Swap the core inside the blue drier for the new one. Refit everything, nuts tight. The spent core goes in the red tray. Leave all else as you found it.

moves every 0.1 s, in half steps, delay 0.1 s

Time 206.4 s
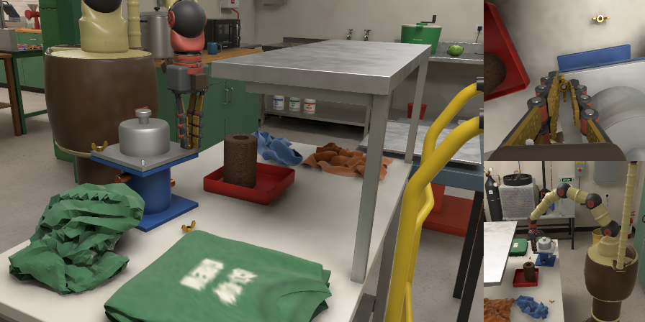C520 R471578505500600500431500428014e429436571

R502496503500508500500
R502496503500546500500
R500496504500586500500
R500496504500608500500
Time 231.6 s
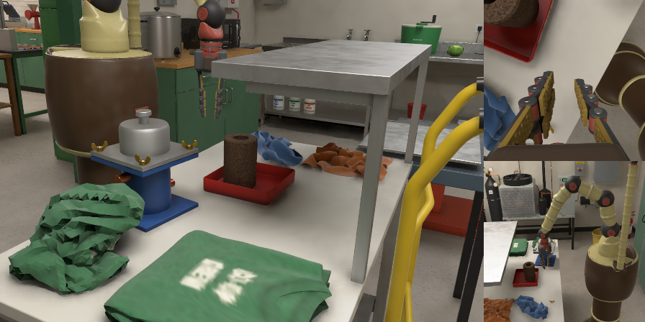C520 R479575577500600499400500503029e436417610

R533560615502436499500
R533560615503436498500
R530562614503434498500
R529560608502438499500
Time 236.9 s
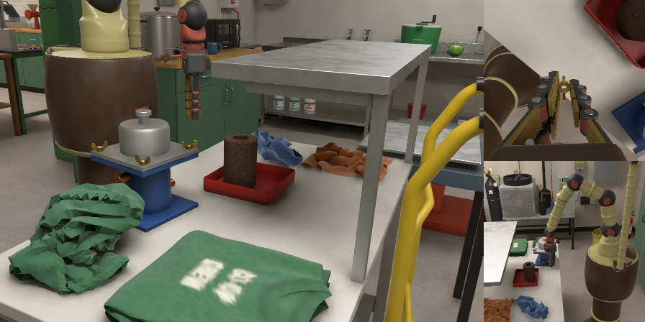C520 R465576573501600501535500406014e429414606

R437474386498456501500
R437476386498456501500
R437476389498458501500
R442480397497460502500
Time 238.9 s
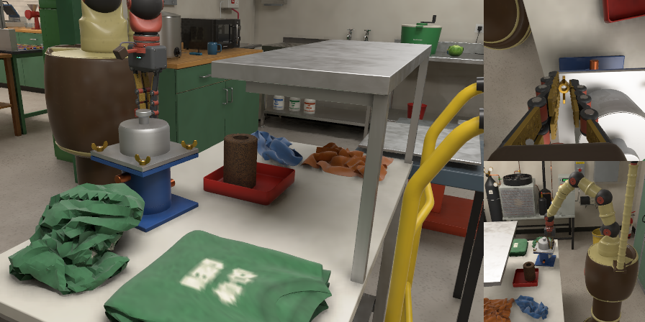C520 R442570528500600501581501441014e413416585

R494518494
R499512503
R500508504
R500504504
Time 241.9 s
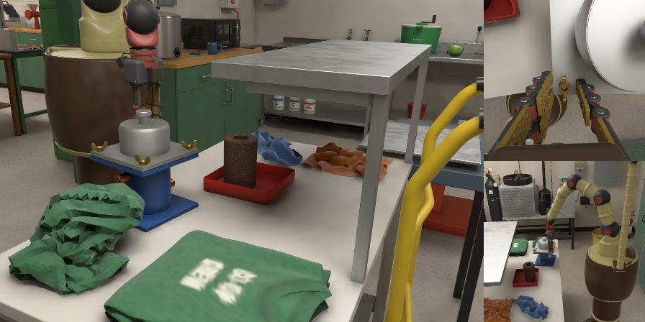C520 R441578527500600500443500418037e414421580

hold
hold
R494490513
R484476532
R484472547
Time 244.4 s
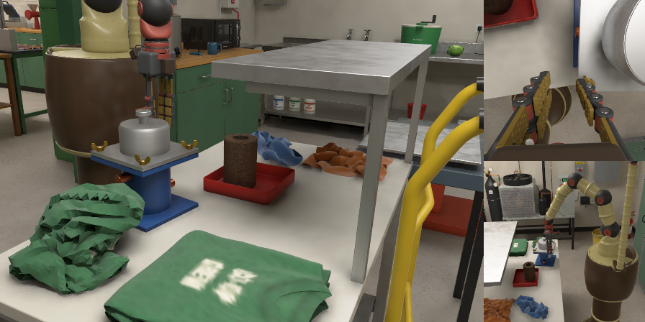C520 R448573534500600500443500418038e416418586

R476512475
R469532502
R459520529
R466500545
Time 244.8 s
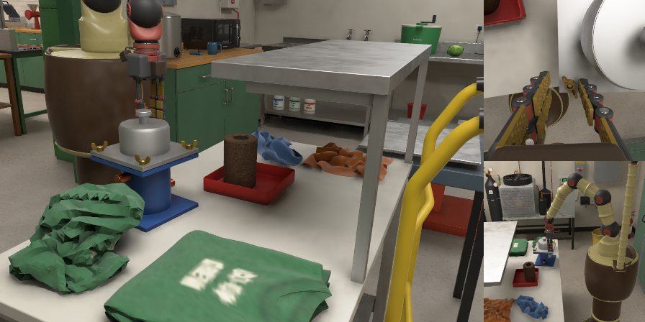C520 R443574528500600501443501418039e414419583

R487496549
R519496540
R548498527
R555496507
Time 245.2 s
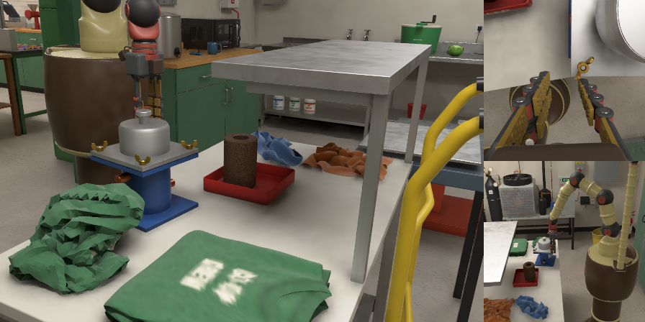C520 R441574537501600499443500418039e413417587

R536492483
R510480462
R490466452
R481476456
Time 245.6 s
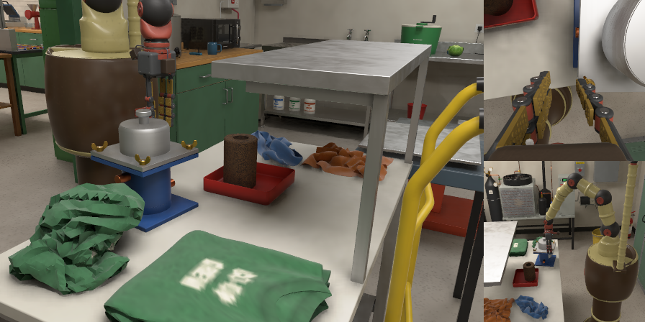C520 R448572532500600500443500418038e417418586

R476510475
R481530491
R490520499
hold
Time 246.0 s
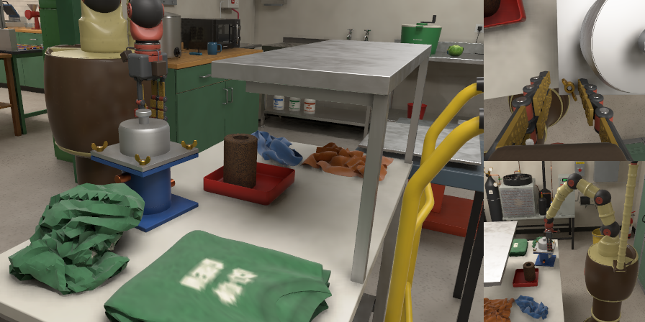C520 R444575527500600500443501418039e415420582

hold
hold
hold
R478496522
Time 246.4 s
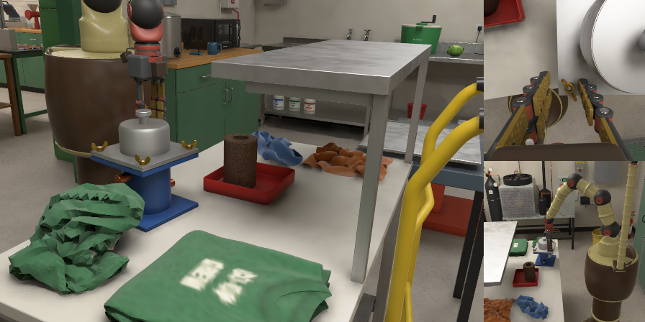C520 R443574527500600500443500418039e415420582

R463496540
R474496550
R502496547
R536498534
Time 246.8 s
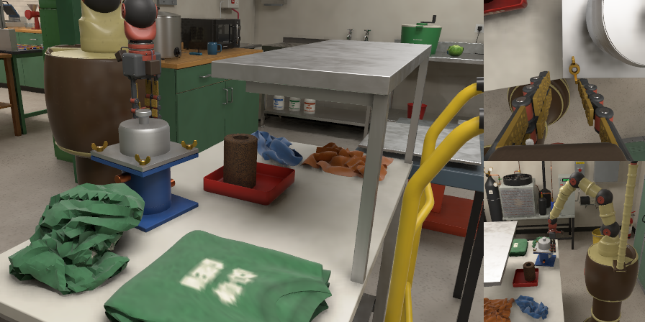C520 R439574533501600500443500418039e412417585

R556498520
R545494494
R520488472
R500472453
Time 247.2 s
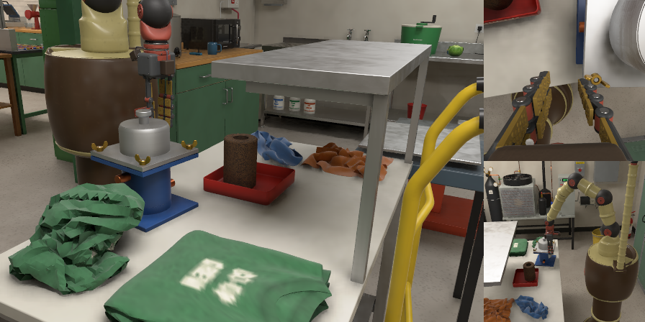C520 R447574537499600500443500418039e417418587

R488464452
R479492464
R473526486
R462528515
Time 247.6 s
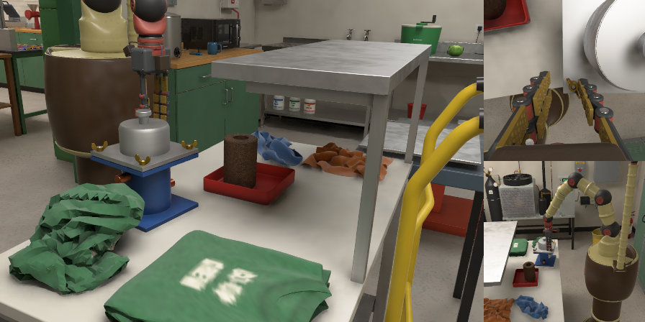C520 R445572528500600500443501418039e415418584

R460510538
R476496549
R501496548
R536496534
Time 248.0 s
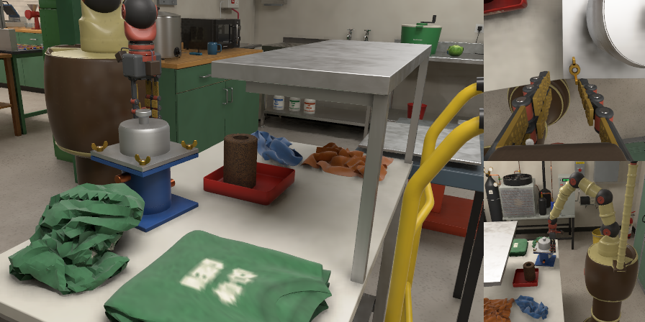C520 R439575533501600500443500418039e412417585

R558498519
R547494493
R520488472
R499472454
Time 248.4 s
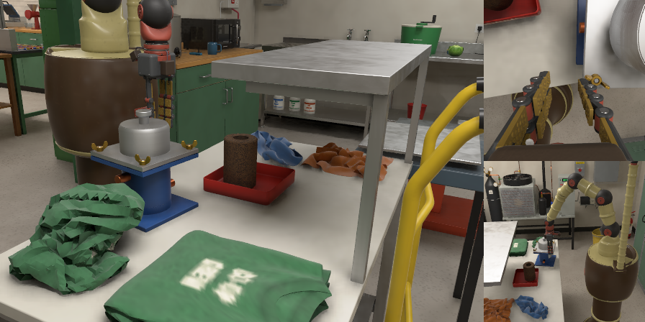C520 R447574536500600500443500418039e417418587

R485464451
R477490465
R476524486
R472528512
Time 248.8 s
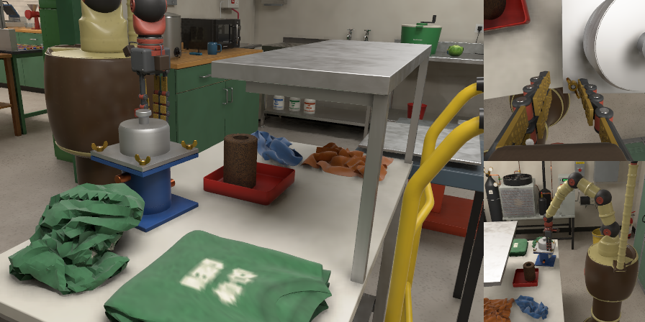C520 R445572528500600500443501418039e415418584

R471510529
R476496538
R488496530
R500496493
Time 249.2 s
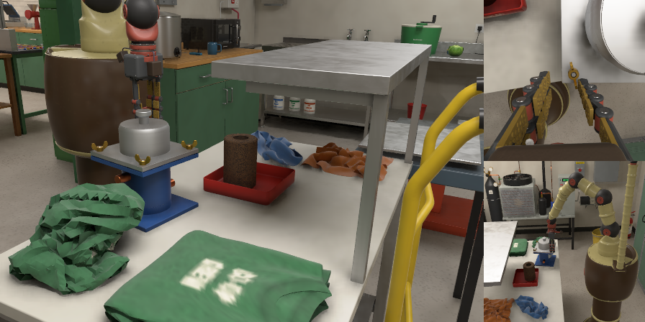C520 R440575532500600500443500418039e413418584

R509500460501500502487
R509508460
R503518485
R498512501
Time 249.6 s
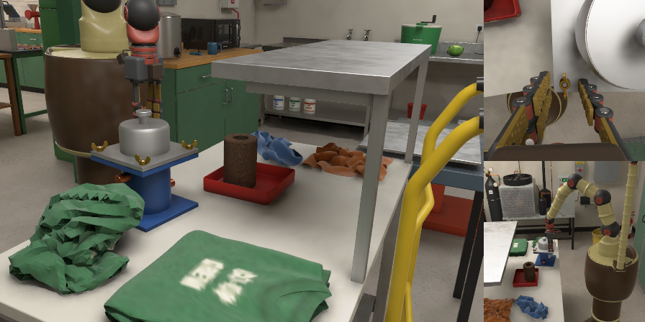C520 R441576526500600501443500418038e414420581

R497502506
hold
R499496505499500498475
hold
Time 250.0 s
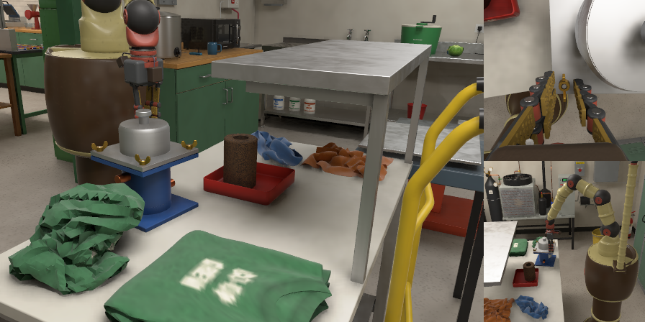C520 R441578527500600500443500418025e414422580

R501498502500500500500
hold
hold
hold
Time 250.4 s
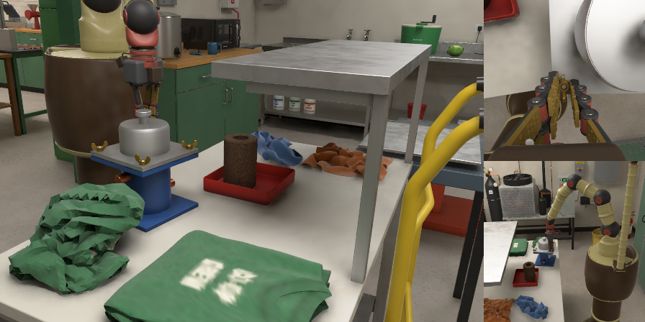C520 R441578527500600500443500418014e414422580

R500498504500508500500
R500498504500544500500
R500496504500584500500
R500496504500604500500
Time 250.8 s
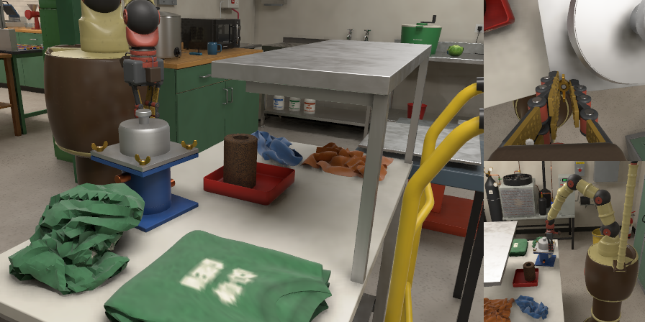C520 R441578527500600500428500431013e414422580

R500496504500610500500
R500496504500610500500
R499496503498610501500
R499496503498610501500
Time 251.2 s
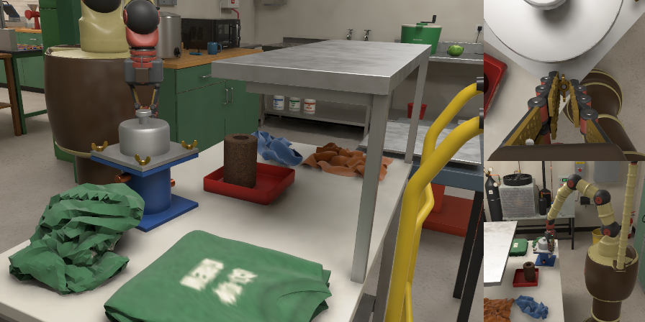C520 R441578527500600500400500491013e414422580

R500496504500610500500
R499496503500610500500
R499496503500610500500
R500496504498610501500
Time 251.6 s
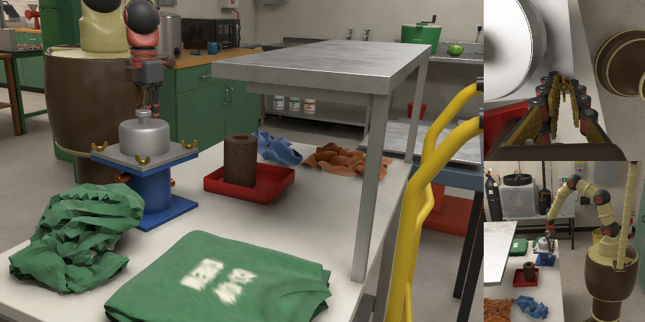C520 R441578527500600500424500565013e414422580

R500496504498610501500
R500496504500610500500
R500496504500602500500
R500496504500566500500
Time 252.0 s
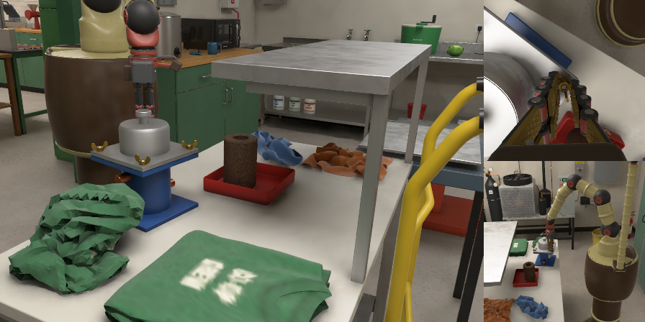C520 R441578527500600500502500600014e414422580

hold
R500496504498506501500
hold
hold
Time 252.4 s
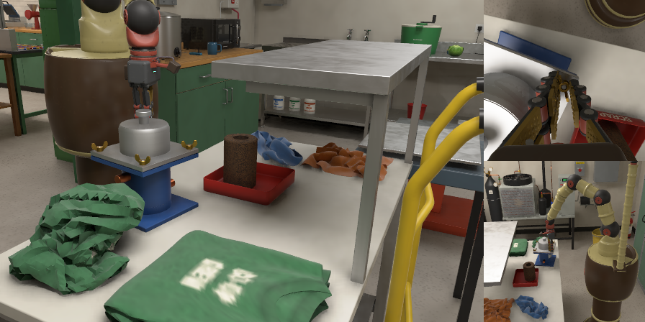C520 R441578527500600500521500598013e414422580

R500496504500502500515
hold
hold
hold
hold
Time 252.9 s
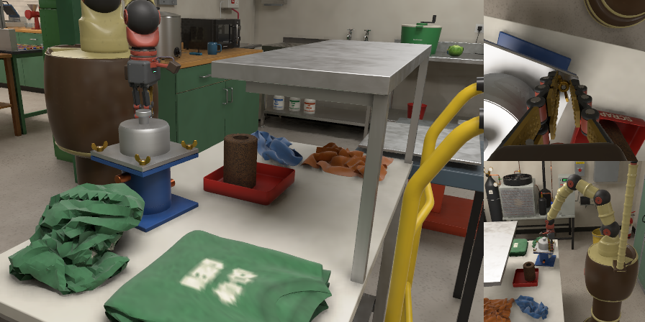C520 R441578527500600501522499598018e414422580

hold
R498492501
R499470503
R499444503
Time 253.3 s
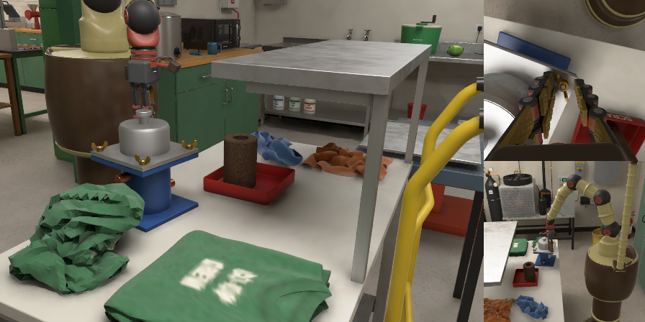C520 R441578527500600501522499598029e414422581

R499420503
R497410502500500500540
R497400495500500500540
R494396485500500500540
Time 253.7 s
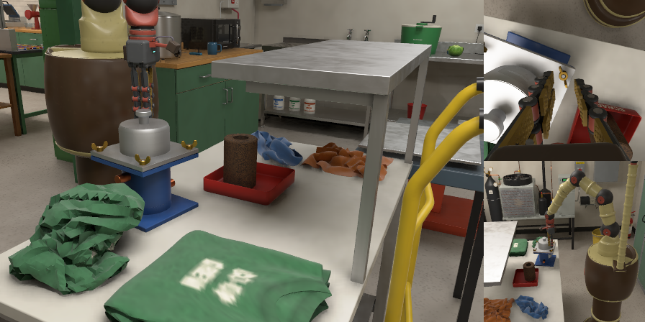C520 R441563527500600500522500598028e410413588

R489400469500500500540
R485412462501500502540
R485434462501500502540
R489456469501500502540
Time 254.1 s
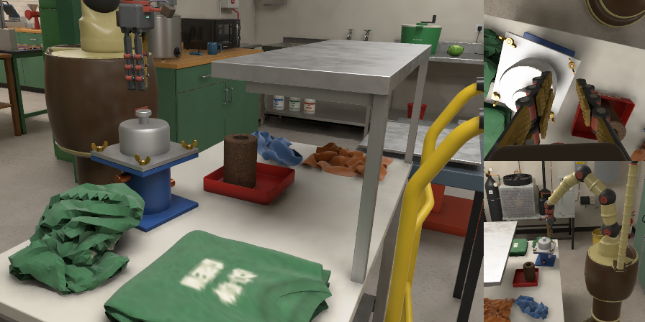C520 R439544522500600500522500598037e405405594

R494478485500500500540
R499490498500500500540
R499496505500500500537
hold
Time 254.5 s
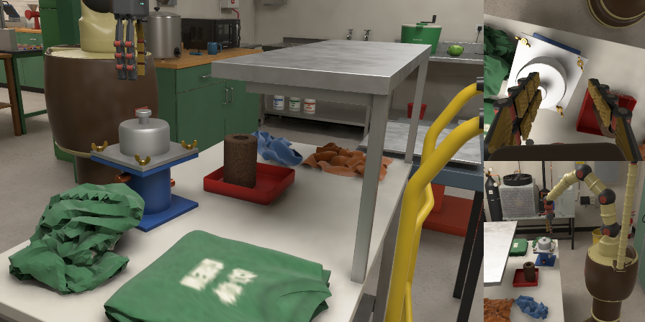C520 R437538517500600500522500598072e404404594

hold
hold
hold
hold
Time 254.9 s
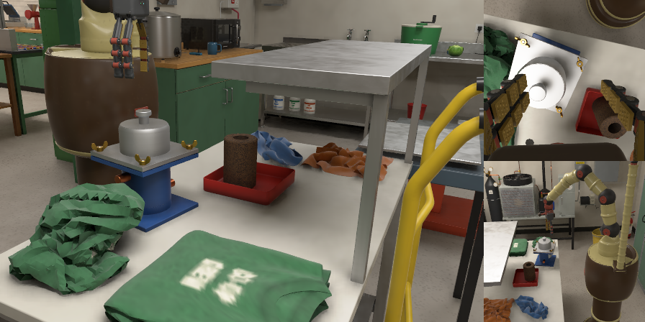C520 R437538517500600500522500598100e404404594

hold
hold
hold
hold
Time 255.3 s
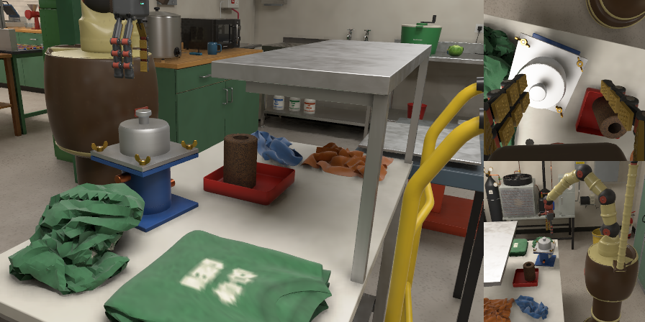C520 R437538517500600500522500598100e404404594

hold
hold
hold
hold
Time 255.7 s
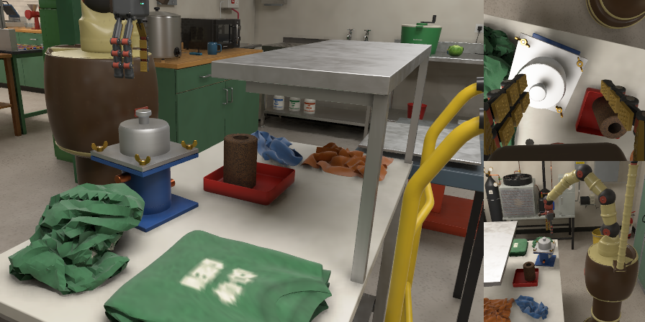C520 R437538517500600500522500598100e404404594

done
